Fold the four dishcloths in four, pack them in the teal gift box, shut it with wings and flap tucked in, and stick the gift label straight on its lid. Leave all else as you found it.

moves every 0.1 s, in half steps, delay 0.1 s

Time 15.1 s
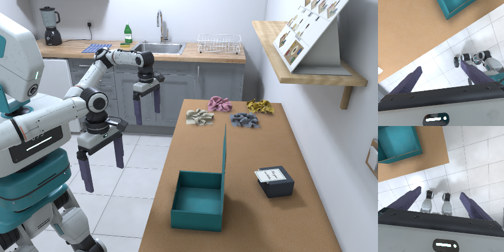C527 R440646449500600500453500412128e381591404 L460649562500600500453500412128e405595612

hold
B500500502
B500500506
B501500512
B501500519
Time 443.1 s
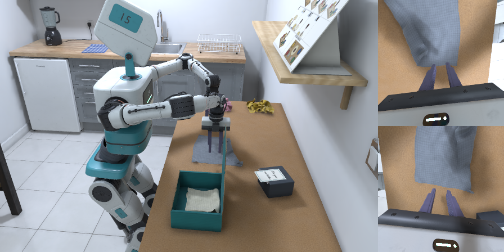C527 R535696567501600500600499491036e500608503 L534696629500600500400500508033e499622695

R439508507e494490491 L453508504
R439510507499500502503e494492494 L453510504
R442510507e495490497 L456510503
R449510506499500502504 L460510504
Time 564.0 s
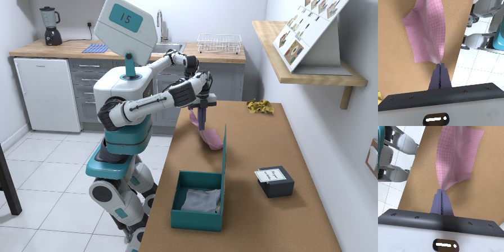C527 R519674585500600500598500522003e499599513 L506674645500600500402500478003e478621713

R463452484499512502500 L488452485501512503500
R464456483500512500500 L488456485501512503500
R462456481500512500500 L488456485500512500500
R458458481499512502500 L484458483500512500500
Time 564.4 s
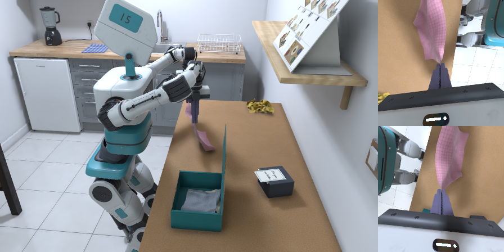C527 R511662581500600500599500512003e494592508 L503662642500600500401500487003e481616710

R456458480499512502500 L481460481500512500500e509470485
R455460477500512500500 L479462480500512500500
R454462479500512500500e471472475 L479462480500512500500
R454466479499512502500e471474478 L481464481499512502500
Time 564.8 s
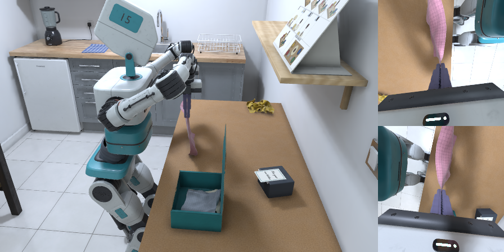C527 R501653577501600500600499503003e489587503 L499653638500600500400500496003e483610707

R458468481499510502500e475480480 L481468481499512502500
R464472483499510502500e477484481 L483472482500510500500
R469476486499508502500 L486476484500508500500
R476482490500506500500 L488482488500506500500
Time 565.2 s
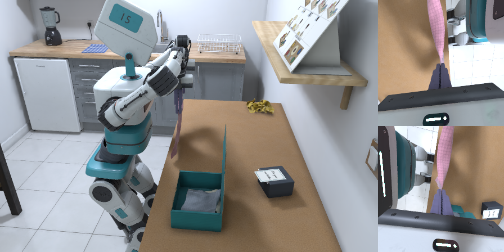C527 R492646573500600500600500495003e483582498 L495646634500600500400500505003e485605703

R484488492500504500500 L493488493500504500500
R491494495 L496494495
hold
hold
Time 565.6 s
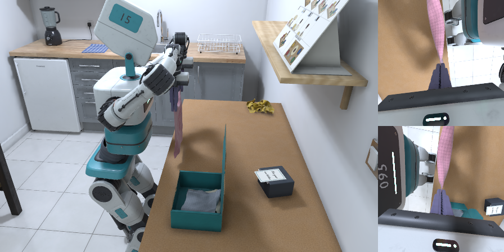C527 R488643571500600500600500492003e481581496 L493643632500600500400500508003e486603702

hold
hold
hold
hold
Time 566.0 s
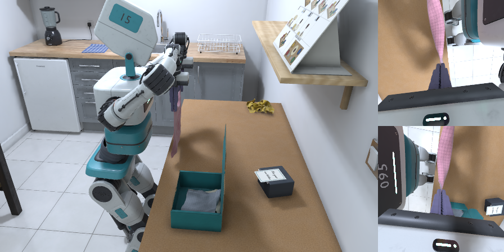C527 R488643571500600500600500492003e481581496 L493643632500600500400500508003e486603702

hold
hold
hold
hold
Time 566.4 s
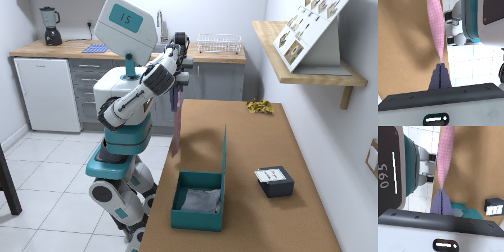C527 R488643571500600500600500492003e481581496 L493643632500600500400500508003e486603702

hold
hold
hold
hold
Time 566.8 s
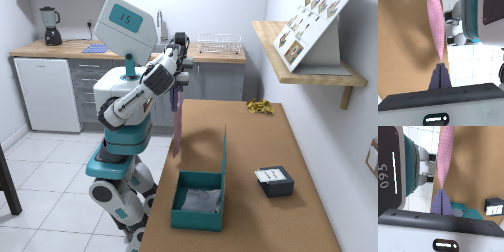C527 R488643571500600500600500492003e481581496 L493643632500600500400500508003e486603702

hold
hold
hold
R503508499 L503510499
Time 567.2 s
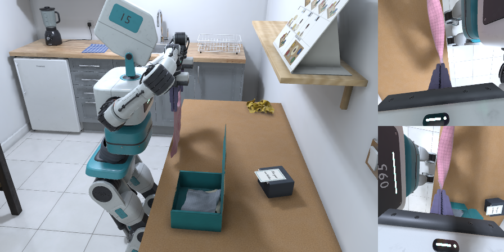C527 R488643571500600500600500492003e481581496 L493643632500600500400500508003e486603702

R504518500 L504518500
R507526500 L509526501
R510530499 L510530499
R513532498 L513532498
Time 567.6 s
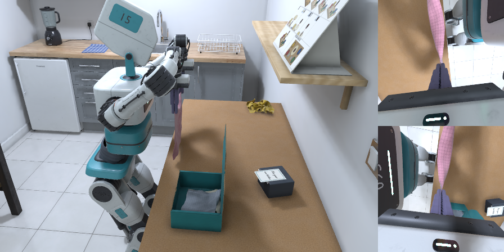C527 R489647571500600500600500492003e482582496 L494647632500600500400500508003e487605702

R515532498 L515532498
R520530498e508510498 L520530498
R527528498e508510498 L527528498
R532528498e512514500 L533528497
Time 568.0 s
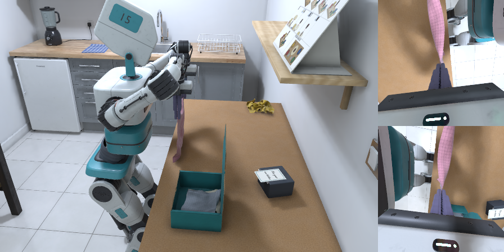C527 R493654570500600500600500492003e484585496 L498654632500600500400500508003e488608703

R539530498 L537528497
R543528496 L542528497
R544528497 L544530497
R545532495 L545532495
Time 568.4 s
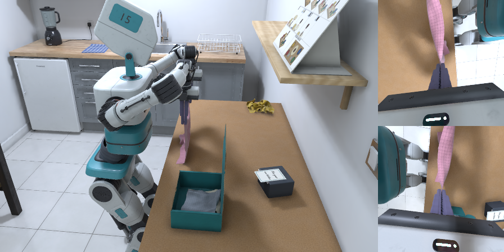C527 R501660570500600500600500492003e488589496 L506660631500600500400500508003e490612702

R547534496 L547532496
R550534495e514518504 L550532495
R551534496e513518506 L553534495
R553534495e515522507 L554536496
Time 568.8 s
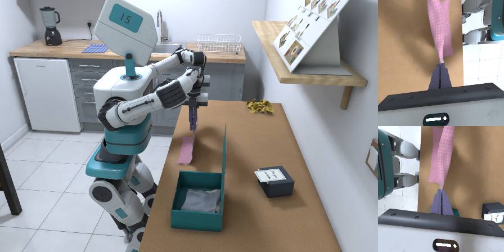C527 R511667569500600500600500492003e491594497 L516667630500600500400500508003e494616700

R553534495e516524508 L554536496
R551534496e515522509 L551534496
R551532496501502498500 L550532495
R550532495 L550530495e515506483
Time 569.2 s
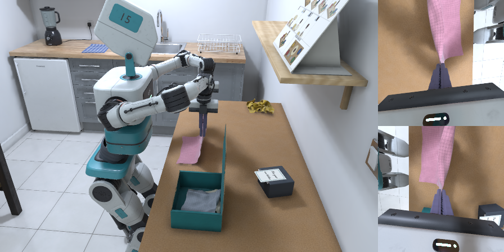C527 R523675568500600500600500492003e495599499 L528675629499600500400499508003e497619697

R550532495 L551530496
R551532496 L554530496
R554532496 L553532495
R553530495 L553532495
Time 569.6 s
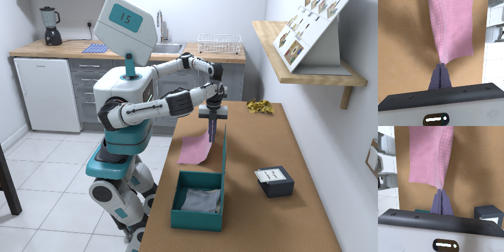C527 R534682567500600500600500491003e498605501 L539682628500600500400500508003e501621692

R550530495 L549530497
R544526497e511514521 L544526497
R539522498 L538522495
R530516497 L530518497
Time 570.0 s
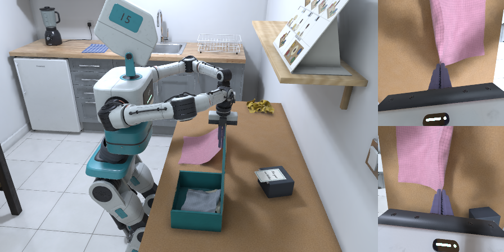C527 R545688566500600500600500491003e501610506 L550688627500600500400500508003e505624687

R520512498 L520512498
R510506499 L510506499
hold
hold
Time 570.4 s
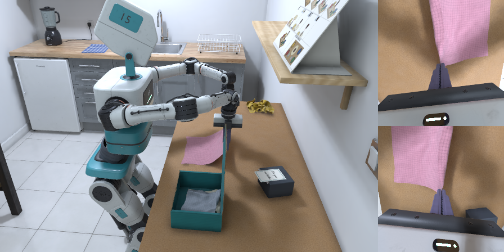C527 R549691566500600500600500491003e502612508 L555691627500600500400500508003e507626685

hold
hold
R494498501 L494496501
R487496502 L487494502
R480494502 L480494502
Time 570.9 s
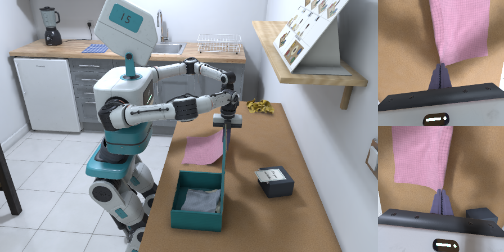C527 R549691566500600500600500491003e502612508 L554691627500600500400500508003e506626685

R476492501 L476494501
R474494500 L473496502e493494512
R473496502499500502500 L472496504e492494514
R473498502 L472498504e488492516
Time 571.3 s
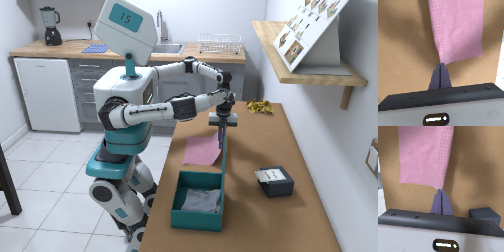C527 R543690566501600500600499491003e501610505 L548690627500600500400500508003e505625688

R472500504 L473500502e489496514
R470500503 L470500503
R470498503 L468498502
R466502502e495488490 L466502502
